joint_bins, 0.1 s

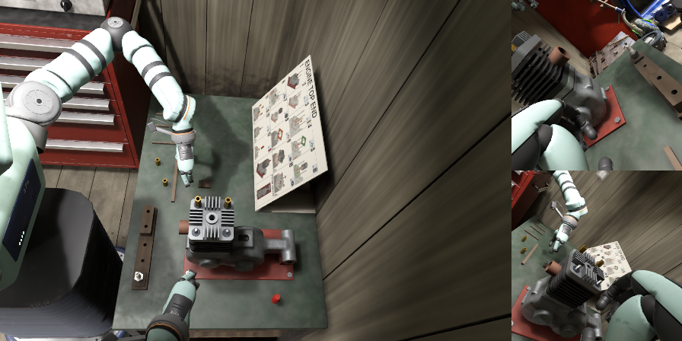R joints 70 80 -28 112 138 -79 5, 475 -184 1082, 7 20 -98, 36 91 21, 14, tips 14 20 91, 14 58 92, 6 36 62. L joints 66 83 -56 123 118 -54 -11, 441 178 897, 2 -5 -100, -27 96 -6, 15, tips 14 -21 91, 14 -59 92, 5 -37 62. Torso joints 179. Base. Camera 512 -331 1797, 12 51 -85, 99 -2 13

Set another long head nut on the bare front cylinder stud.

128 128 128 128 128 128 128 44 128 128 128 128 128 128 128 128 128 113 131 129 130 134 131 103 47 128 128 128 128 128 128 128 128 128 128 128 128 128
